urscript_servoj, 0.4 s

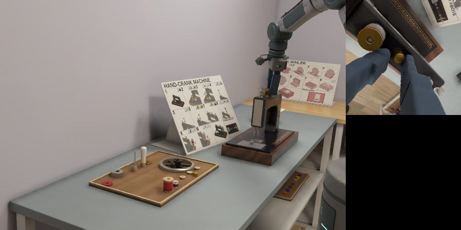R joints 66 31 85 -3 54 109, 278 -590 241, 2 -16 -99, 12 -98 16, 23. Torso joints 167. Base. Camera 498 1157 521, 10 -97 -23, -99 -11 5
servoj([1.1559, 0.5448, 1.4885, -0.0570, 0.9479, 1.8970])
rq_move(191)
set_torso([0.167])
set_base([0.000, 0.000, 0.0000])

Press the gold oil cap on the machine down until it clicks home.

servoj([1.1409, 0.5283, 1.4841, -0.0522, 0.9829, 1.9095])
set_base([0.000, 0.000, -0.0001])
